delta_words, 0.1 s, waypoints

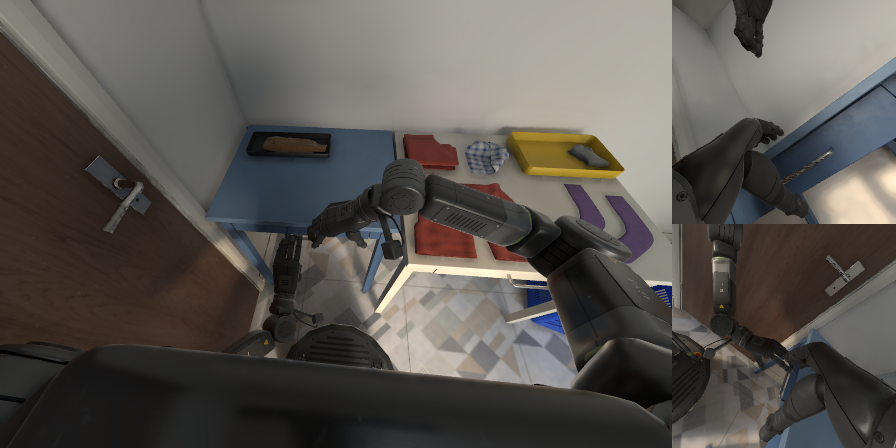R 4 471 250, 1 100 5, -100 1 5, 96, tips 15 -12 123, 21 105 125, 4 106 125, -13 106 122, -28 103 103. L -121 650 312, 7 45 89, -5 89 -45, 96, tips 15 12 123, 21 -106 124, 4 -107 125, -13 -107 122, -28 -102 103. Base. Head 5 55. Camera 1373, 0 84 54, 100 0 0

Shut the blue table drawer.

R right 0 ccw 1t500500501i500501499m500500500r500500500l500501499 L left 2 up 9 near 29 tipaway 0t500500500i500500500m500500500r500501500l500498499 B500500500 E500499
